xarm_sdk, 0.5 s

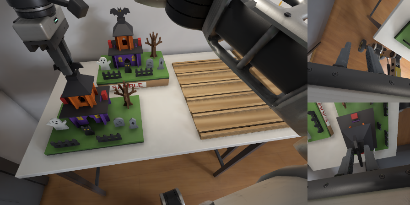R 466 99 222, 0 1 -100, -99 15 0, 24. L 329 402 167, 0 -1 -100, 17 -98 1, 34. Base. Head -17 50. Camera 114 -22 438, 61 -19 -77, -29 -96 0
right.set_servo_cartesian([465.8, 99.0, 222.0, -179.9, 0.3, -98.7])
right.set_gripper_position(184)
left.set_servo_cartesian([329.2, 401.7, 167.0, 179.7, 0.1, 10.0])
left.set_gripper_position(264)
base.move(0.0, 0.0, 0.0)
head.move(-17.0, 50.1)

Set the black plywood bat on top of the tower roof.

right.set_servo_cartesian([465.2, 62.6, 262.7, -180.0, -0.1, -98.7])
right.set_gripper_position(597)
left.set_servo_cartesian([329.3, 401.7, 167.0, 179.7, 0.1, 10.0])
